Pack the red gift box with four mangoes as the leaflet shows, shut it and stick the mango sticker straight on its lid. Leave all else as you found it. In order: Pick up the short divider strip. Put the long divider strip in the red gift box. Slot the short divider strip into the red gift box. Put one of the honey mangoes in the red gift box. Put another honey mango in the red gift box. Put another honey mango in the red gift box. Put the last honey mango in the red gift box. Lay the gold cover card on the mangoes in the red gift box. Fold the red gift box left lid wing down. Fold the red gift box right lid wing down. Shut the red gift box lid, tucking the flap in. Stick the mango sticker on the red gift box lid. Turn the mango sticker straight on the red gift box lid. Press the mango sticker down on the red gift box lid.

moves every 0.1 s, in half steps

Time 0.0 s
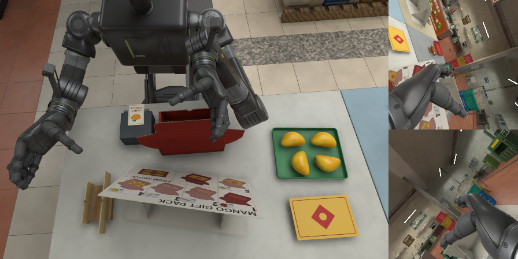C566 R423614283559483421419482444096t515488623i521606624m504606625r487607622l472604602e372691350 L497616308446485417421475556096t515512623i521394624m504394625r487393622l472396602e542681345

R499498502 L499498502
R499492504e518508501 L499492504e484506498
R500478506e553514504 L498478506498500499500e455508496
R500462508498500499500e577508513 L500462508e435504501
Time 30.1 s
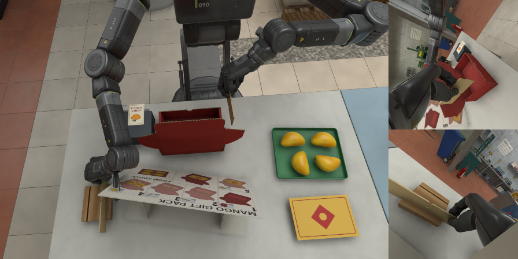C566 R413707295489599500401489494000t515540624i524552626m506553624r490540562l479540556e424653373 L524668356492590457599510502000t515459624i524446626m506446625r490457556l478458551e627635393

R495462507499496497500r500500497l501501498
R487448517500492496500r500500497l500500498
R480436529499486491500
R472422541499480487500t502514495r500501497l500500498
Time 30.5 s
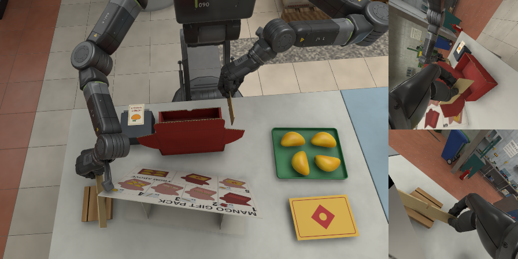C566 R410696299494600498401494487000t515539624i524551626m506554624r490540559l479540553e414649377 L524668356492590457599510502000t515459624i524446626m506446625r490457556l478458551e627635393

R463412552498474482500
R461404558498472482500
R468400561495472485500r499501499l500501499e419456572
R481398561494474489500e430452572
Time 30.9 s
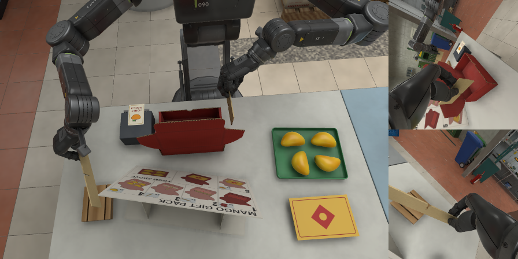C566 R404679309505600496405503470000t515539624i524551626m506554624r490541557l479540552e396642391 L523668356492590457599510502000t515459624i524446626m506446625r490457556l478458551e627635393

R493396564493474491500
R511400566493474495500m499495498r500501499l500501499
R525408568492472499500
R542420570492468503500
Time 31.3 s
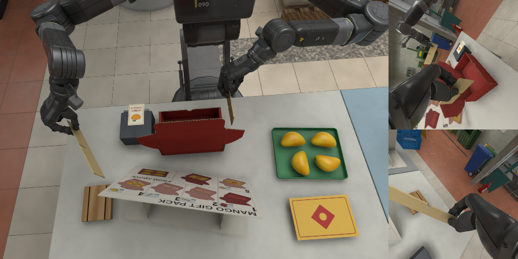C566 R406657324509599490414503449000t515539624i524551626m506554625r490542556l478542551e385634404 L523668356492590457599510502000t515459624i524446626m506446625r490457556l478458551e627635393

R556438571494464504500
R570460568494460504500
R577482562495458507500
R583500558495456507500
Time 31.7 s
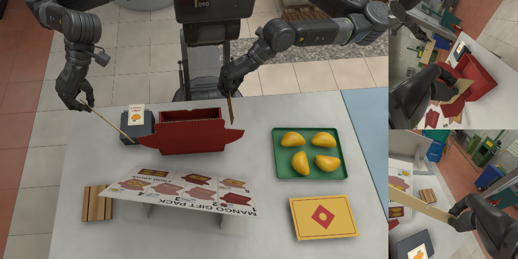C566 R420650338507599488432496427000t515539624i524551626m506554625r490542556l478542551e381630414 L524668356492590457599510502000t515459624i524446626m506446625r490457556l478458551e627635393

R588514551498456506500
R589530541498456506500
R589542530500456506500
R588552521500458504500
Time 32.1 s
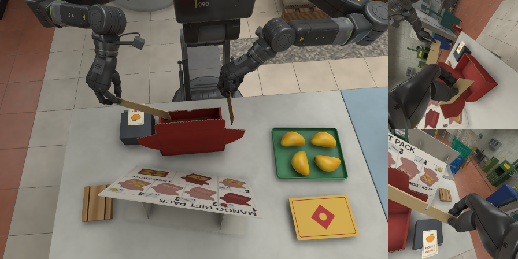C566 R438657346506599489459492409000t515539624i524551626m506554625r490542556l478542551e380631415 L524668357492590457599510502000t515459624i524446626m506446625r490457556l478458551e627635393

R590558511500458504500e513524471
R589566502500460506500e520534460
R589572491498464506500e529548451
R586576484498468506500e535554449
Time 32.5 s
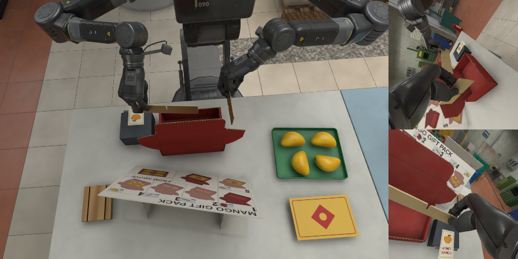C566 R456672346504599490486490401000t515539624i524551626m506554625r490542556l478542551e385638407 L524668356492590457599510502000t515459624i524446626m506446625r490457556l478458551e627635393

R582578476499470508500t503514495i497491496m500495498r500501499e540554447
R572574474500474506500
R557564479499480504500
R537550486499488504500
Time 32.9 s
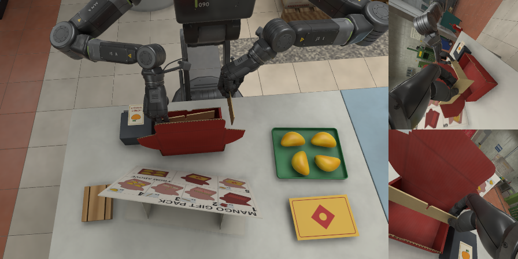C566 R470687341501599490503490401000t515539624i524551626m506554625r490543556l478542551e393649398 L524668356492590457599510502000t515459624i524446626m506446625r490457556l478458551e627635393

R520532493499494502500
R510516497
R502506501498498499500
hold
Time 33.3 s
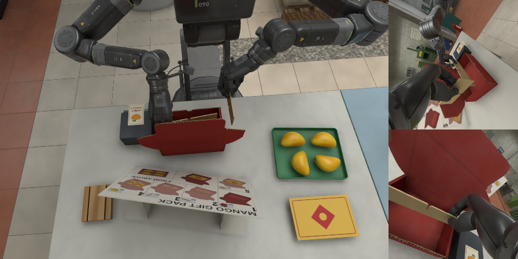C566 R472691340501599490506490401000t515539624i524551626m506554625r490543555l478542551e395652397 L524668356492590457599510502000t515459624i524446626m506446625r490457556l478458551e627635393

hold
hold
R502502501498506499500 L489506500501500498500
R502510501498510499500 L475516497503500499500
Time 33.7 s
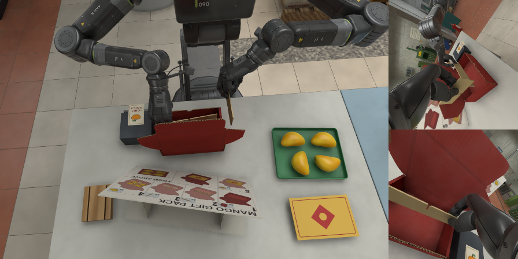C566 R472691340501599489503489401000t515539624i524551626m506554625r490543555l478542551e395652397 L522669356492590458600509502000t515459624i524446626m506446625r490457556l478458551e626635392

R504524501497512501500 L453530493504500500500
R504534501497514501500 L437544486504502500500
R504544501498512499500 L417554481505502498500
R502548501498510499500 L404558476
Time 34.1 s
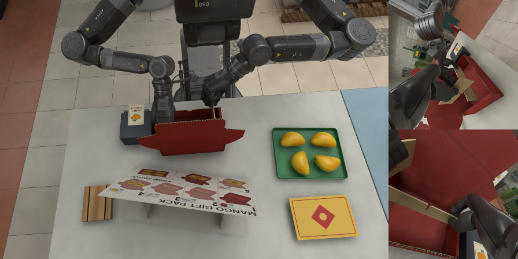C566 R472699340500599487495487401000t515539624i524551625m506554625r490543555l478542551e398657396 L508679353493592461600508502000t515459624i524446626m506446625r490457556l478458551e614641384

R502548501 L405558479503500499500e409534459
R502542501 L417556483e422528470
R501532503 L440548488e442528484
R503524503 L464540493
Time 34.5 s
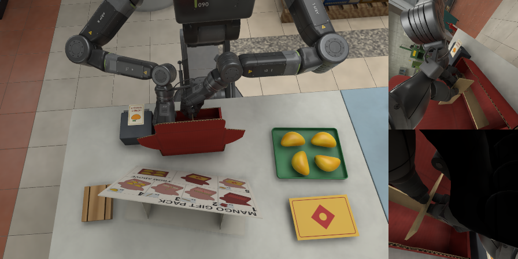C566 R472707339500599487493487401000t515539624i524551625m506554625r490543555l478542551e400661398 L492689349494592462600508502000t515459624i524446626m506446625r490457556l478458551e597648377

R503512503 L484526496
R504506501 L496518500
L501508503
hold
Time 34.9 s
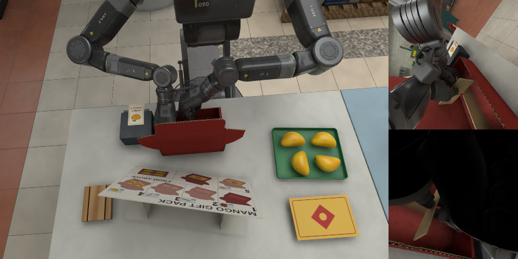C566 R473710339500599487493487401000t515539624i524551625m506554625r490543555l478542551e400662398 L490694348493592462600508502000t515459624i524446626m506446625r490457556l478458551e595651377

hold
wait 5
L502500501500502500500t502487495i499507497m499506496
L502504501
L503510499
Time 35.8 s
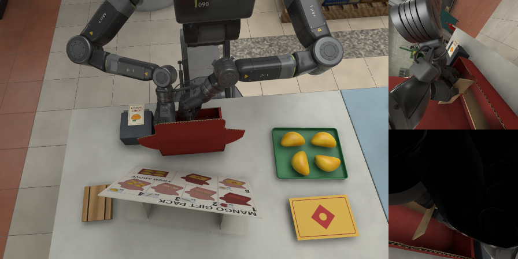C566 R472710340500599487493487401000t515539624i524551625m506554625r490543555l478542551e400662398 L490695348493592462600508501000t515459624i524446625m505446624r490457556l478458551e595651377

L504514500
L504516501
L502516501
R501498503 L501514503
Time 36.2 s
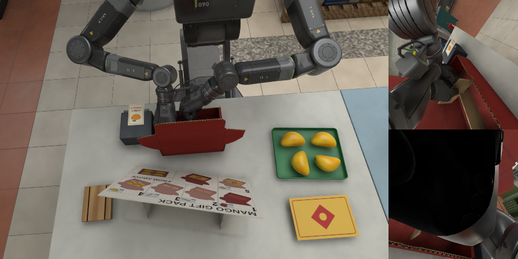C566 R472710339500599487493487401000t515539624i524551626m506554625r490543555l478542551e400662398 L490699348493592462600508501000t515459624i524446625m505446624r490457556l478458551e595653378

L501508503
hold
hold
hold
Rt502507498i499496499m500497499 L501500503m500505498
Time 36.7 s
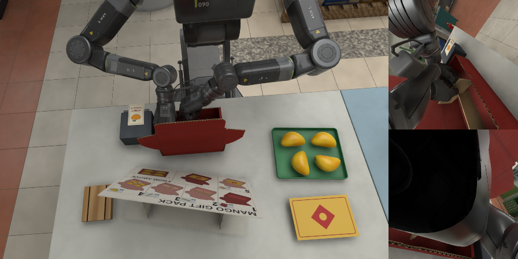C566 R472710340500599487493487401000t515539624i524551626m506554625r490543555l478542551e400662398 L490699348493592462600508501000t515459624i524446625m505446624r490457556l478458551e595654378

Rt500499500i500499500m500499500 L501502503
Ri500501500m500501500 L502506501
Rt500499500i500502500m500502500 L504508501
Rt500499500i500503500m500503500 L503512503
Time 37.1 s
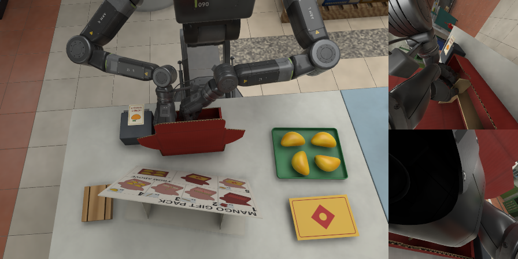C566 R472710340500599487493487401002t515537624i524553626m506556625r490543555l478542551e400662398 L490701348493592462600508501000t516459624i525446625m506446625r490457556l478458551e595654378

Rt500498500i500503500m500503500 L503514503
Rt500495500i500508500m500504500r500499504l500499503 L502516501
Rt500497500i500507500r500499503 L502518501
Rr500498507l501498506 L501518503
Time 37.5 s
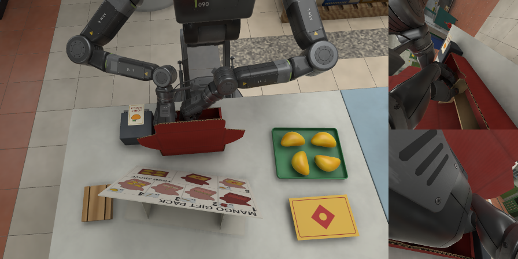C566 R472710340500599487493487401012t515533624i524560626m506560625r490542559l478541553e400662398 L490705348493592462600508501000t515459624i525446625m506446625r490457556l478458551e594656379

Rm500501500r500499504l500499504 L501518503
Rl500500503 L502516501
Rr500500502l500500502 L502512501
Rr500500502 L502506501
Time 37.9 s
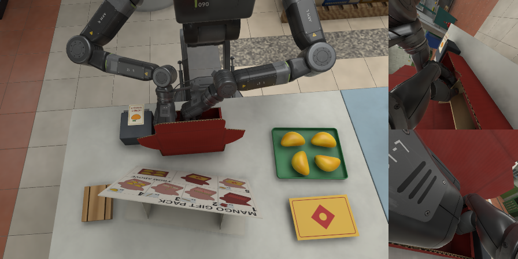C566 R472710340500599487493487401013t515533624i524561626m506560625r490541563l478540558e400662398 L490709348493592462600508501000t516459624i525446625m506446625r490457556l478458551e594658380

Rr500500502 L501504503
Rr500500502l501500501
hold
L504498501500502500500
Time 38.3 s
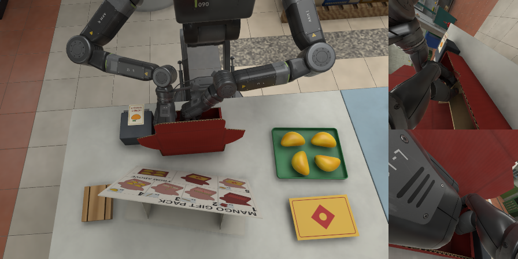C566 R472710340500599487493487401013t515533624i524561626m506560625r490541565l479540559e400662398 L490709348493592462600508501000t515459624i525446625m506446625r490457556l478458551e594659380

Rl500499501
L502498501
hold
Lt501493498i499504499m500503499
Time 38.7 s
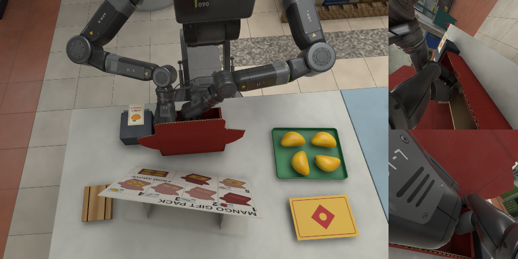C566 R472710340500599487493487401013t515533624i524561626m506560625r490541566l479539560e400662398 L490709348493592462600508500000t516459624i525446625m506446625r490457556l478458551e594659380

Lt499500500i500501500m500501500
Lt500501500i500499500m500499500
Lt500501500i500498500m500498500
Lt500501500i500497500m500497500
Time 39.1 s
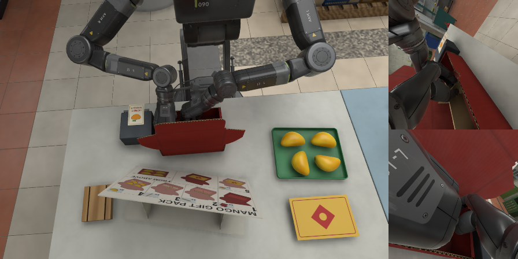C566 R472710340500599487493487401013t515533624i524561626m506560625r490541566l479539560e400662398 L490709348493592462600508500002t515462625i525444626m506444625r490457556l478458551e594659380

Lt500502500i500497500m500497500
Lt500507500i500493500m500493500r500501504l501502502
Li499494500m500495500l500501502
Lr500502507l500501504
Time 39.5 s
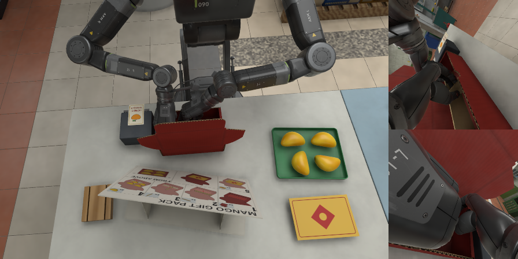C566 R472710340500599487493487401013t515533624i524561626m506560625r490541566l479539560e400662398 L490709348493592462600508500015t515468625i524438626m506438625r490458559l478459553e594659380

Ll500501503
Lt500501500r500499503l501502505
Lr500500502l501501504
R502494501 L503492503r500500502l501501503
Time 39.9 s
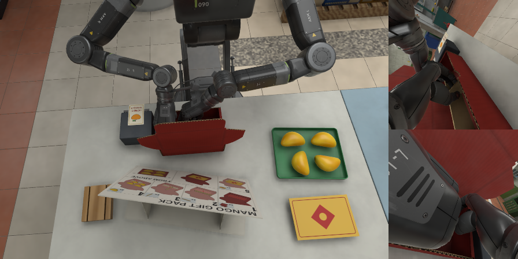C566 R472710340500599487493487401013t515533624i524561626m506560625r490541566l479539560e400662398 L490709348493592462600508500016t515469625i524437626m506438625r490459564l478461558e594659380

R502486501 L503484503r500501502
R501472503 L503472503l500500501
R501458503e495480490 L502458505
R493448502497500501500 L513444505500498500500
